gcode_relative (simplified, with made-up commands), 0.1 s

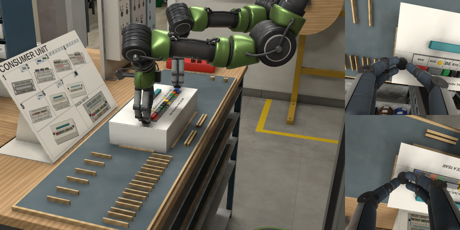R 513 19 996, 0 1 -100, -25 97 1, 9, tips 0 -13 144, 12 14 147, -12 13 146. L 538 314 995, 0 1 -100, -3 -100 -1, 13, tips 0 15 145, 12 -15 146, -12 -15 147. Base. Camera 217 1399 1509, 20 -89 -41, -97 -23 1

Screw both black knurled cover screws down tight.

T1 G91 G1 X-0.1 Y0.1 Z1.1 A-0.1 B0.0 C12.7 S4.5
T1 M100 (thumb) 0.0 -1.7 0.3
T1 M100 (index) 0.0 2.0 0.5
T1 M100 (middle) 0.0 0.9 0.2
T2 G91 G1 X0.2 Y-0.3 Z0.8 A-0.1 B0.2 C12.9 S11.0
